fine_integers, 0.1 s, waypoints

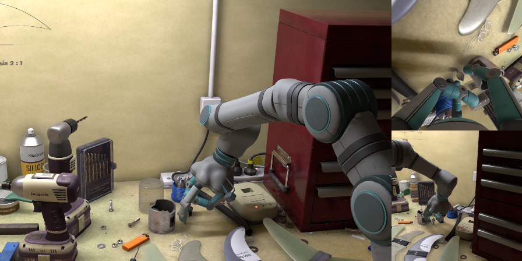R 101 -674 933, 36 -21 -91, 78 -47 42, 41, tips 0 34 123, 25 14 179, -25 14 179. Camera 622 442 1618, -40 -85 -34, -91 41 4
10093,-67425,93284,23925,13528,3030,4128,0,3382,12294,2484,1427,17933,-2515,1412,17903

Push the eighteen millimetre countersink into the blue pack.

10093,-67430,93294,23924,13527,3027,3066,0,3371,12304,1786,1028,18027,-1822,1015,18000
